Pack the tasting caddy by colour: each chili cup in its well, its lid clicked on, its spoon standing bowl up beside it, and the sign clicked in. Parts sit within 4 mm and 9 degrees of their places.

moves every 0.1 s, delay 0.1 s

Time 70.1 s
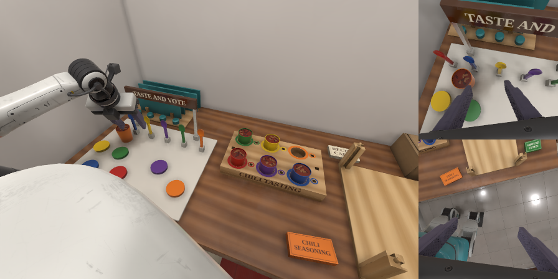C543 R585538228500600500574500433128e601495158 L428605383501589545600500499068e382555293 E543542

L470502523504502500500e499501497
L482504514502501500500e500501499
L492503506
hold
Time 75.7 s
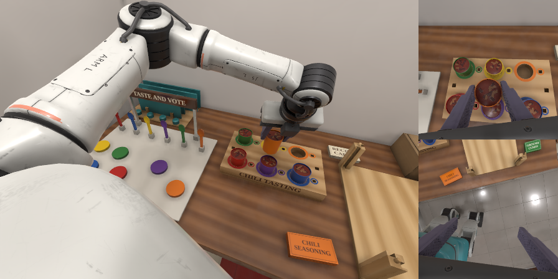C543 R585538228500600500574500433128e601495158 L553596356507587549599501485053e476521337 E543542

L550501519501501499497
L547509520501501499497
L541517518501502500497
L525521513
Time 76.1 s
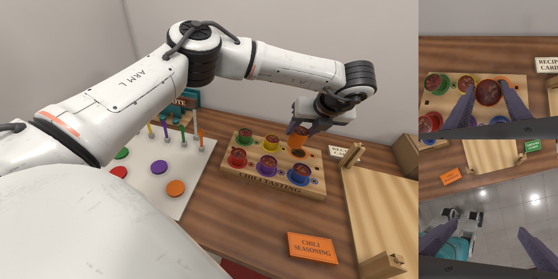C543 R585538228500600500574500433128e601495158 L578599364508587549599501483053e500530325 E543542

L510520507501501499497
L502512504501500499497
L500503502501500499497
L499500501501500500497
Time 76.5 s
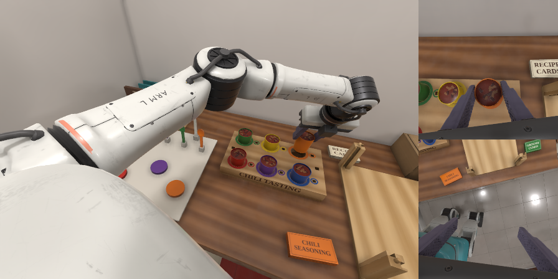C543 R585538228500600500574500433128e601495158 L583606367508587549598500482053e504534323 E543542

L499499501500501500497
L500499500500501500497
L500500500500500500497
L500506499
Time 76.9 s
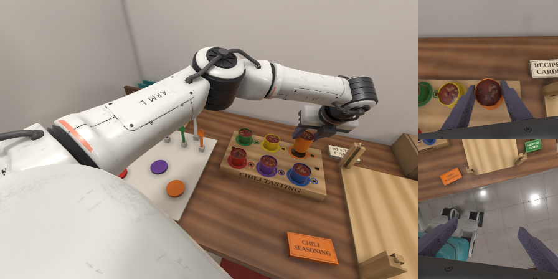C543 R585538228500600500574500433128e601495158 L583606367509587549598500481053e503534323 E543542

L499512500
L499515500
L500516500
L500515500
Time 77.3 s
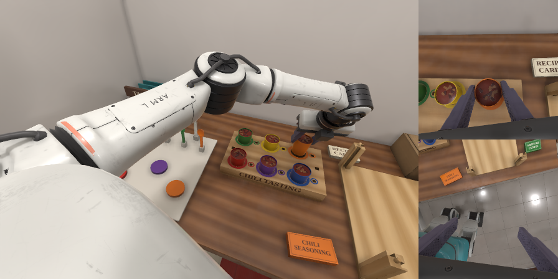C543 R585538228500600500574500433128e601495158 L582610367509587549598500482053e503536323 E543542

L500514500
L500510500
L500507500
L500503500
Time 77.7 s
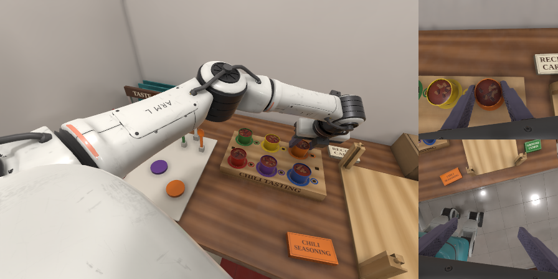C543 R585538228500600500574500433128e601495158 L582617367509587549598500482053e504540323 E543542

hold
hold
L500502500500500500515
hold
hold
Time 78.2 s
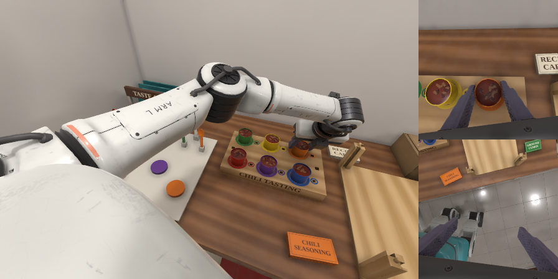C543 R585538228500600500574500433128e601495158 L582617367509586550598500482056e504540323 E543542

hold
hold
hold
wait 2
L500489500
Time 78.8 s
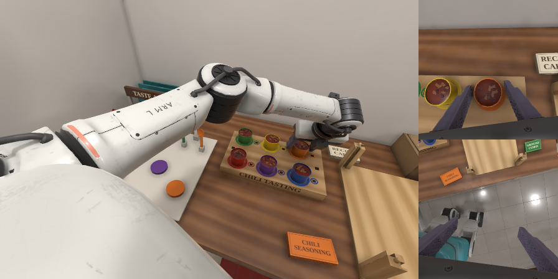C543 R585538228500600500574500433128e601495158 L582617367509586549598500482068e504540323 E543542

L498478499499500500500
L485471495496498501500
L470470491493496501504
L458478487491495501500
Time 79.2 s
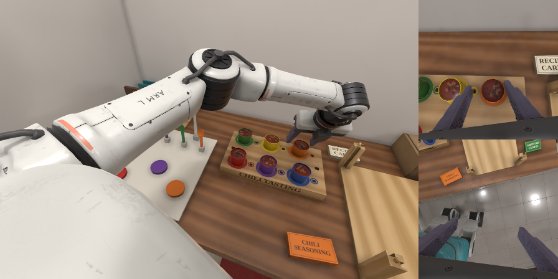C543 R585538228500600500574500433128e601495158 L578608365508588546599500484068e501535325 E543542

L449489484489494502500e458482523
L446496482487493502500
L445499481486493502500
L444501480485493502500
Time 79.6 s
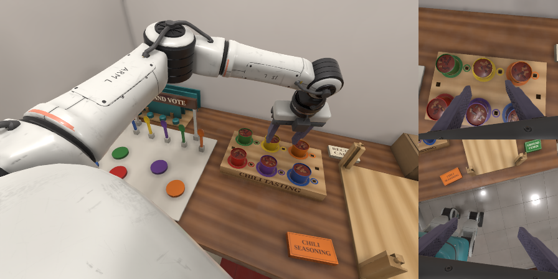C543 R585538228500600500574500433128e601495158 L553603357502596529600499493072e477527337 E543542

L445501481484492501500
L445501481484492501500
L445501480484492501500
L446501480484492500500
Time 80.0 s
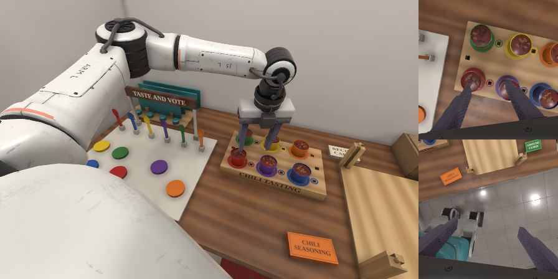C543 R585538228500600500574500433128e601495158 L533603350500599510600500503072e461528341 E543542

L446501480483492499500e446507498
L446501480483492499500e444507493
L447500480484492499500e444507488
L447501481485492498500
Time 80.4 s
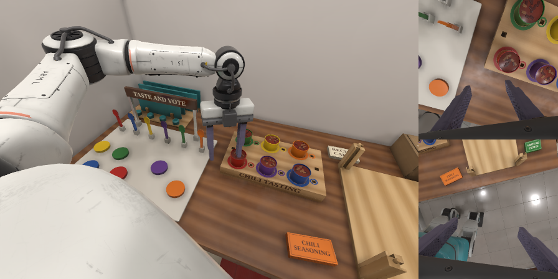C543 R585538228500600500574500432128e601495158 L507603340504599484599499517072e430532339 E543542

L447502481485492498500
L448506481486493498500
L451511482487494498500
L456521485489494498500
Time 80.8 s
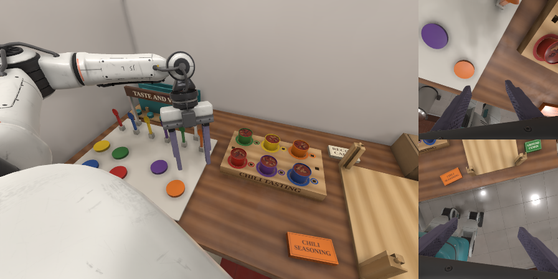C543 R585538228500600500574500433128e601495158 L487605333510594467596499527072e412536331 E543542

L464530488491495498500
L479530492493497498500
L492525497496498499500
L499514500
